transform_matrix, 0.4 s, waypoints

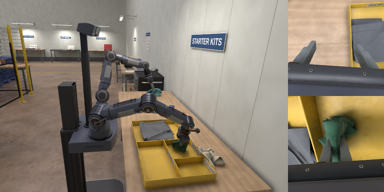R 622 -201 891, 0 40 -91, 0 -91 -40, 14. L 520 324 1164, 37 -5 -93, -14 -99 0, 84. Base. Camera 173 -1269 1594, 15 94 -30, 99 -15 2
right matrix: 1.000 0.002 -0.003 0.622 0.003 -0.915 0.404 -0.201 -0.001 -0.404 -0.915 0.891; gripper: 0.014
left matrix: 0.918 -0.137 0.371 0.520 -0.128 -0.991 -0.049 0.324 0.375 -0.002 -0.927 1.164; gripper: 0.084
base: 0.000 0.000 0.000

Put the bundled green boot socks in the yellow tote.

right matrix: 1.000 0.004 0.001 0.623 0.003 -0.858 0.514 -0.230 0.003 -0.514 -0.858 0.882; gripper: 0.008
left matrix: 0.918 -0.137 0.371 0.520 -0.127 -0.991 -0.049 0.324 0.374 -0.002 -0.927 1.164
